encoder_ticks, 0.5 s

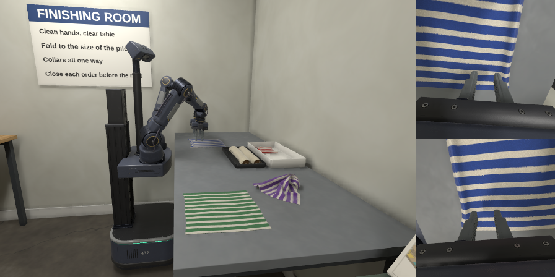R joints -18 36 27 101 -30 67 -30, 372 13 46, -6 0 -100, 100 0 -6, 29. L joints -13 17 5 113 -22 62 -58, 370 149 46, -5 0 -100, -100 -1 5, 29. Torso joints 368. Base. Camera 206 -1507 401, 15 96 -22, 99 -15 1
1844,2456,2358,3194,1701,2812,1710,29,1898,2240,2107,3336,1793,2748,1388,29,368,0,0,2048

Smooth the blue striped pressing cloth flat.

1797,2404,2358,3331,1674,2717,1815,29,1876,2161,2115,3484,1759,2656,1459,29,368,0,0,2048
